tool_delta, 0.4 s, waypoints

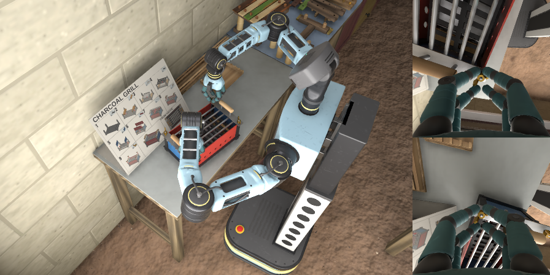R 66 1212 1039, 0 100 0, 88 0 -47, 3, tips 19 -10 131, 19 10 131, -19 10 131, -19 -9 131. L -22 1212 738, 0 100 0, 90 0 -44, 2, tips 19 10 131, 19 -9 131, -19 -9 131, -19 10 131. Base. Camera 2157, 2 83 56, 100 -3 0

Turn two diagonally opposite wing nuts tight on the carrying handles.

R500501486500500382501t500500500i500501500m500500500r500500500 L501499486499500382501t500500500i500500500m500499500r500500500 B500500500
